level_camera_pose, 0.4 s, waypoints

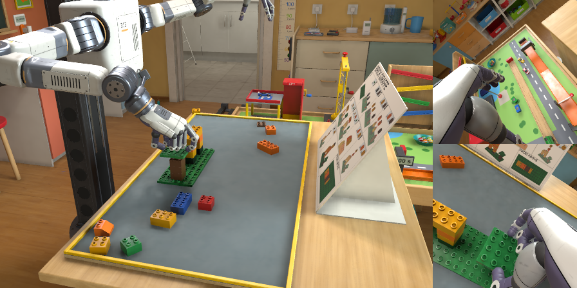R -111 426 928, 5 98 20, 98 -1 -20, 36, tips 15 13 111, 15 82 112, 6 45 64, -10 43 57, -22 42 52. L 154 180 1655, 0 100 0, -97 0 25, 96, tips 15 12 123, 21 -106 124, 4 -106 125, -13 -107 122, -28 -104 102. Camera 517, -1 40 91, 100 1 0
R472606482505598520598499480036t500500500i500500500m500500500r500500500l500500500 L539545664500600500403500525096t500500500i500500500m500500500r500500500l500500500

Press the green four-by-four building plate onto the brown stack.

R473609482505598521598500480020t500512498i501488497r499500501
